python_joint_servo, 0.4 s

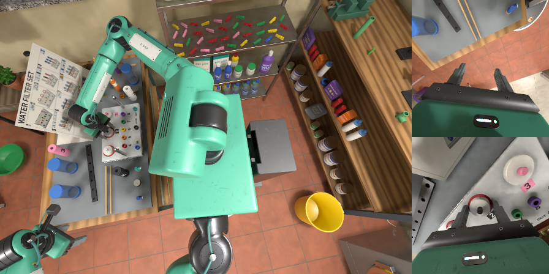R joints 89 49 -107 107 -96 73 -89, 554 -245 952, 0 0 -100, -53 -85 0, 58. L joints 97 46 -90 110 -83 93 -56, 544 199 1129, -1 0 -100, -87 50 1, 69. Torso joints 718. Base. Camera 65 118 1836, -1 -31 -95, -100 8 -1
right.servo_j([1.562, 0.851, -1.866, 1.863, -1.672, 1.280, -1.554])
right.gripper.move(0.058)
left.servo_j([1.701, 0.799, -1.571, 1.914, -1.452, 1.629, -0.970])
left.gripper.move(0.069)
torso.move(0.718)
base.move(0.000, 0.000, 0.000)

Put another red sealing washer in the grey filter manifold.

right.servo_j([1.569, 0.855, -1.862, 1.867, -1.665, 1.288, -1.556])
right.gripper.move(0.069)
